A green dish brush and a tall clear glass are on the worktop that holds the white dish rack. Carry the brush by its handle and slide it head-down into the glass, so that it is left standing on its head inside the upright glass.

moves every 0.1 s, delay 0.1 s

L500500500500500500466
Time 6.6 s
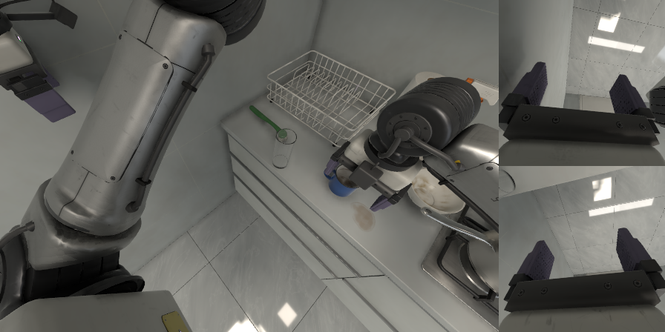C559 R555589294500600500567500426094e595557224 L413562323500600500567500426094e493514311

L506501505500499500500
R501500499 L515504513500497500500
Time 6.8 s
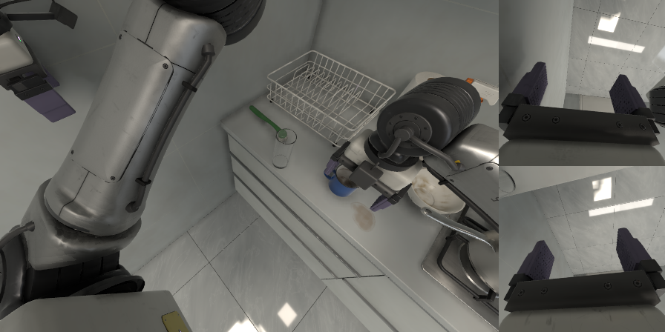C559 R555589294500600500567500426094e595557224 L413562323500600500567500426094e493514311

R502500497 L525506521500495500500
R503500495 L534509528501493499500
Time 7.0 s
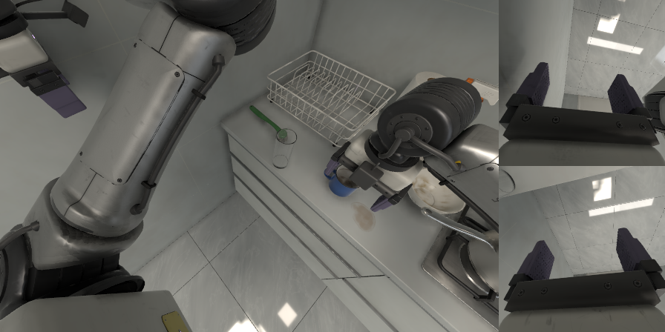C559 R555589293500600500567500426094e595557224 L417563327500600500569500428084e496517311

R503500494 L538510532501492499500
R504500492 L539511534500491499500
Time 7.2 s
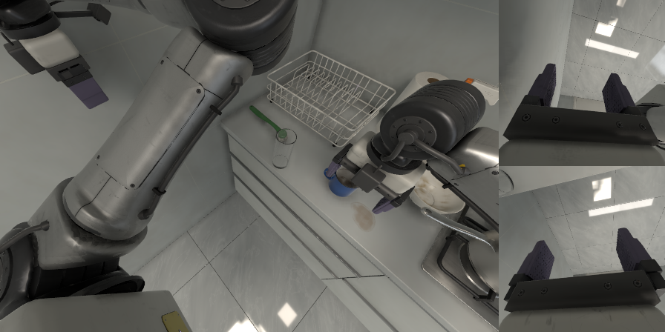C559 R555589292500600500567500426094e596557223 L425565333500600501573500432066e501522310

R504500491 L539512534501491499500
R505500490 L540513533501491499500
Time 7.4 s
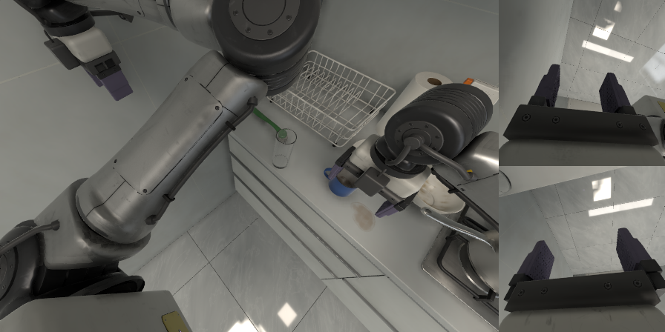C559 R556589290500600500567500426094e597557222 L433567341501600500578500437060e507529310

R506500489 L539513533501490499500
R507500487 L539513534501490500500
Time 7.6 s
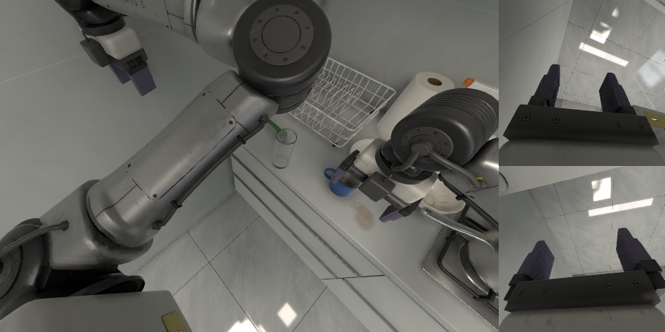C559 R557589288500600500567500426094e598557220 L442570348501600501582500443060e511535309

R507500487 L539514533501490500500
R507500486 L539516533501490499500
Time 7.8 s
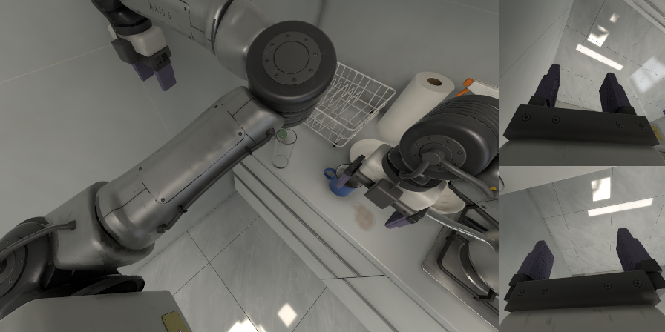C559 R559589285500600500567500426094e600558217 L450573355500600501586500449060e514541308

R508500485 L538516533501490499500
R508500485 L537517533501489499500
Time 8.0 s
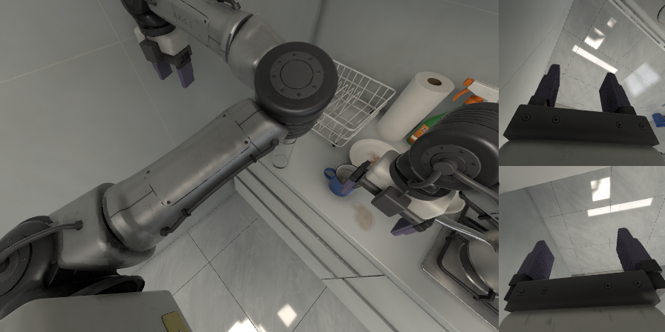C559 R561589282500600500567500426094e602558214 L459577363501600502590500456060e517546307

R508500485 L537518533502488499500
R508500484 L537519532502488499500
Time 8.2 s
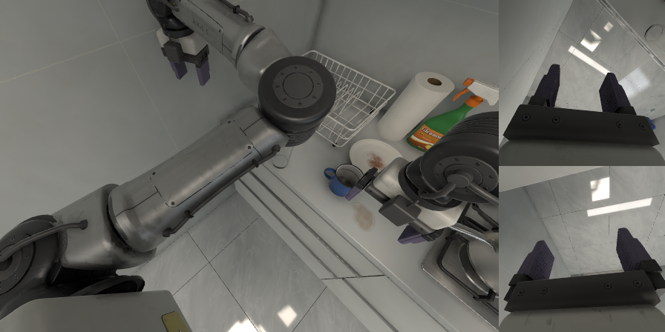C559 R562589279500600500567500426094e603558211 L467581370501600502593500464060e518551308

R508500484 L536521532502488500500e501514503
R508500484 L536522532502488500500
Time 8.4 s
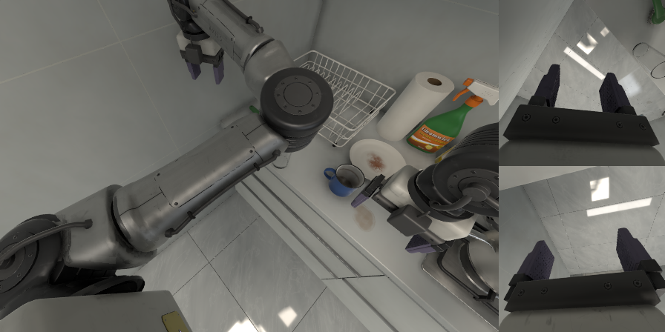C559 R564589275500600500567500426094e605559207 L475585376501600503596500472060e519555308

R508500484 L535523531502487499500
R508500484 L534525531502486499500
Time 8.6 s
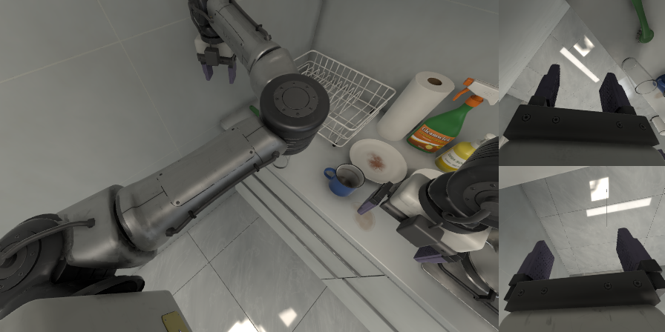C559 R566589272500600500567500426094e606559204 L483590383500600504598500481060e519558309

R508500485 L533528530502485500500
R508500485 L532530529502485500500
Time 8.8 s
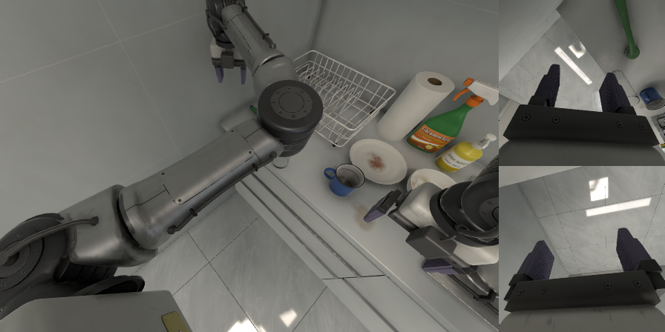C559 R568589268500600500567500426094e608559200 L490596390500600505600500492060e518562311

R508500486 L530532528502484499500
R507500487 L528535526502483499500e490515515
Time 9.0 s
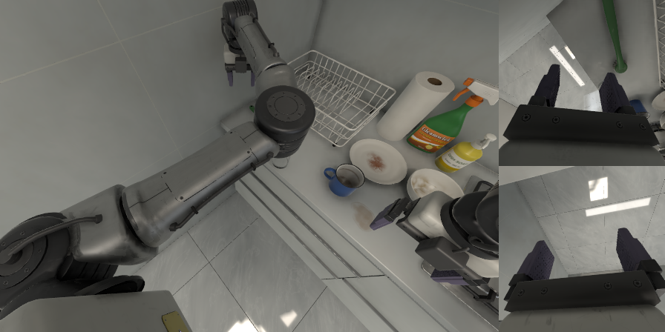C559 R570589265500600500567500426094e609560197 L497603396499600506600501504060e516566313

R506500488 L525538524502482500500
R506500488 L522539521502482500500
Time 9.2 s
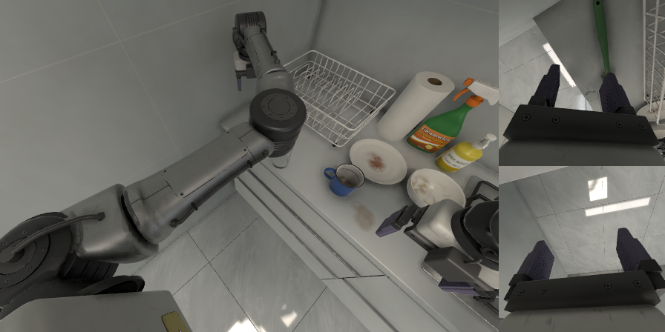C559 R571589262500600500567500426094e610560193 L503611401499600506599500517060e514570316

R505500490 L518542517502482500500
R504500491 L514543514502482500500
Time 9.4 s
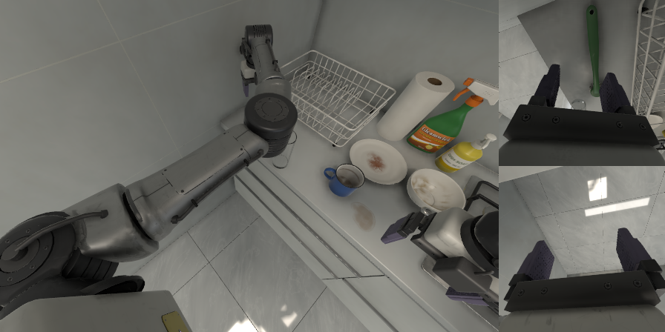C559 R572589260500600500567500426094e611560190 L508620405497600507595500530060e512574320

R504500492 L509540510502484500500
R504500494 L505534507502486500500
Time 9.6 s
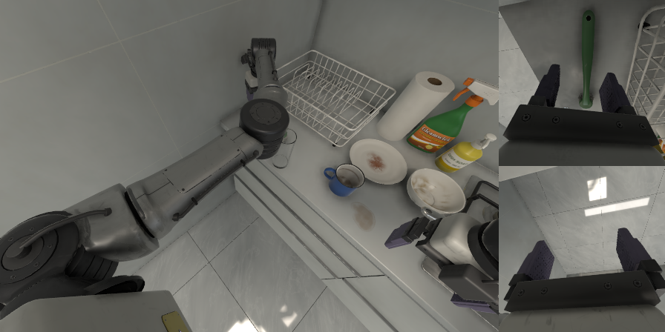C559 R573589258500600500567500426094e611561188 L511629408496600507590500543060e509580322

R502500496 L502526504502489500500
R501500497e500495496 L501518502501492500500
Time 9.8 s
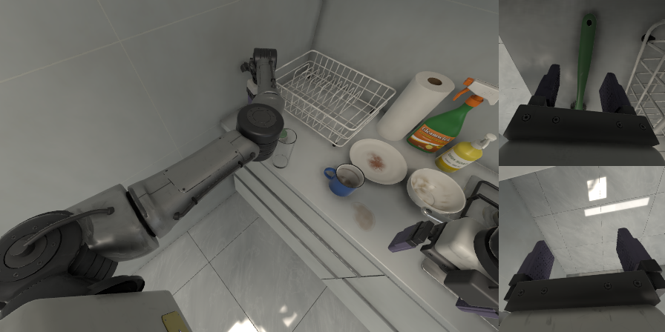C559 R574589257500600500567500426094e611561187 L512636409495600508586500551060e507584324

R501500498e500496497 L500511501501496500500
hold
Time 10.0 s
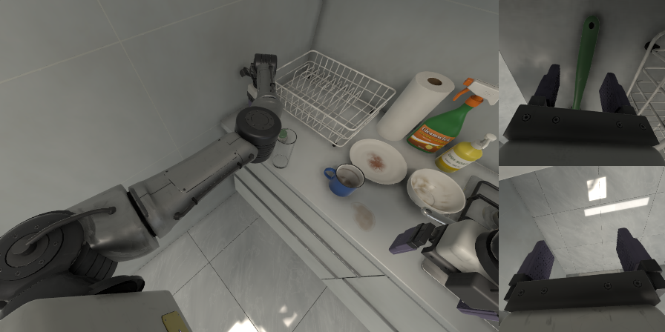C559 R574589256500600500567500426094e612560185 L512640409494599508583500556060e506587324

R500500500
L500499501500500500500
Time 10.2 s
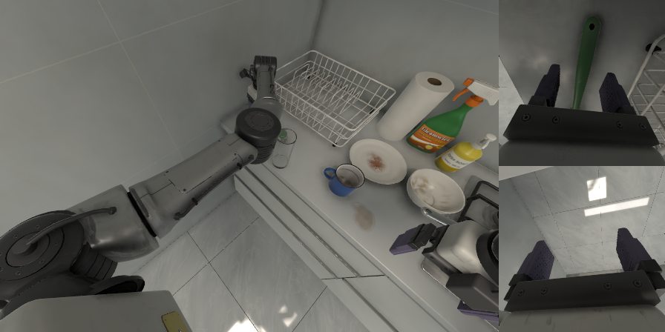C559 R574589256500600500567500426094e612560185 L512640409494599509583500556060e506587324

hold
hold
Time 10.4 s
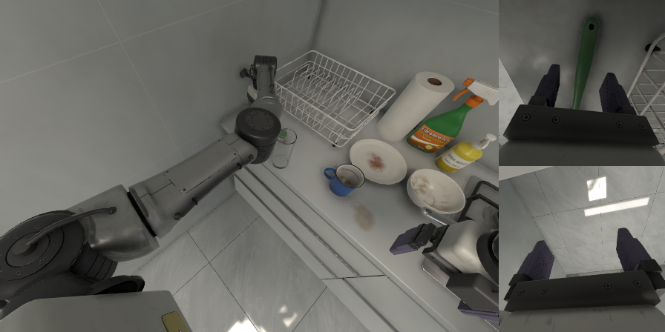C559 R574589256500600500567500426094e612560185 L512640409494599509583500556060e506587324

L500506501
L501517502
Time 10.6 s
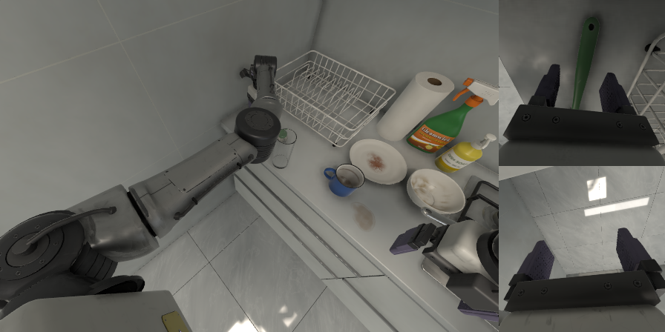C559 R574589256500600500567500426094e612560185 L512640409494599509583500556060e505587324

L501523502
L501522501500500501460
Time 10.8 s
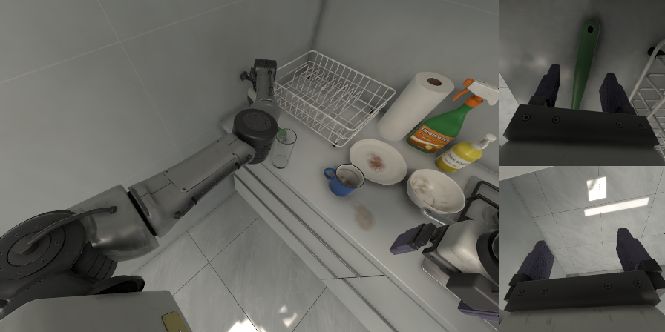C559 R574589256500600500567500426094e612560185 L512645410494599509583500556060e504589325

L501517500500500500460
L500511500500500500460
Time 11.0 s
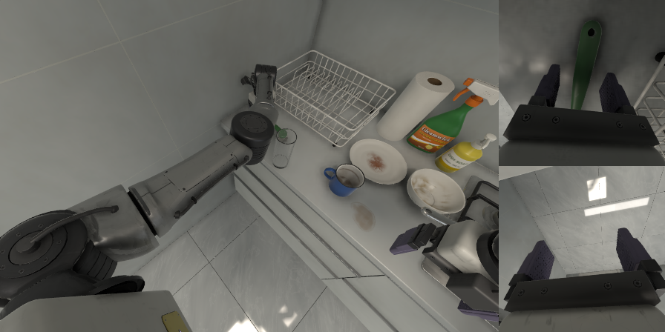C559 R574589256500600500567500426094e612560185 L512650410494599509583500556060e502591326

L500505500
L500502500500500500460e500497501
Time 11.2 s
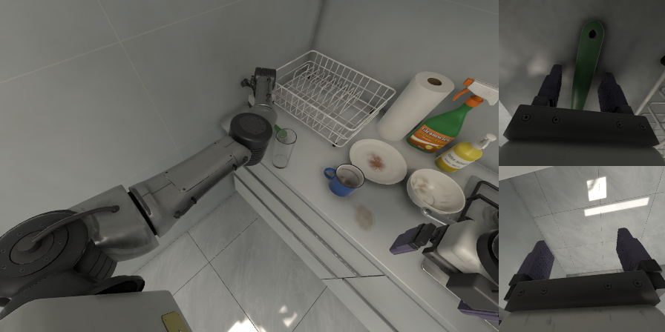C559 R574589256500600500567500426094e612560186 L512651410494599509583500556051e502593326

L500500500500500500460
L500499500500500500463
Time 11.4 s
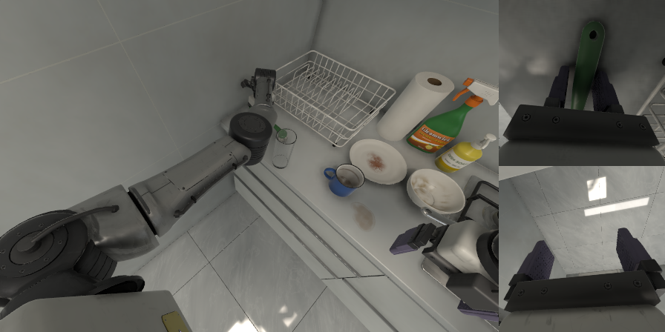C559 R574589256500600500567500426094e612560185 L512652410494599509583500556033e501593326

hold
hold
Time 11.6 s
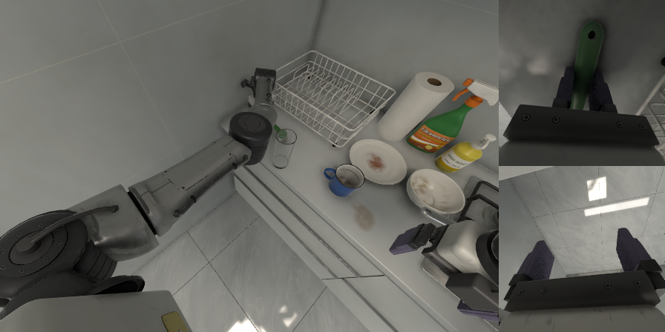C559 R574589256500600500567500426094e612560185 L512652410494599509583500556024e502592326

L502487501
L503472502501500501500
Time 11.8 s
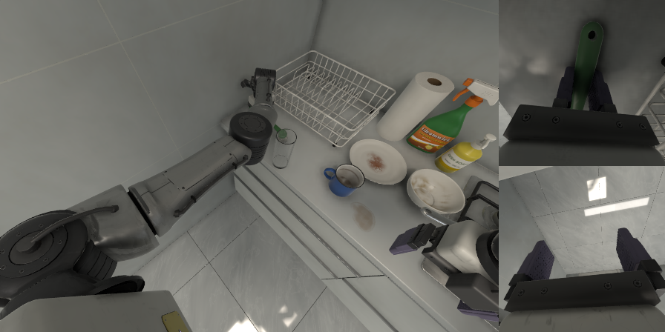C559 R574589256500600500567500426094e612560185 L512651410494599508583500556024e502592326

L504457502505501503500
L505449501509501506500
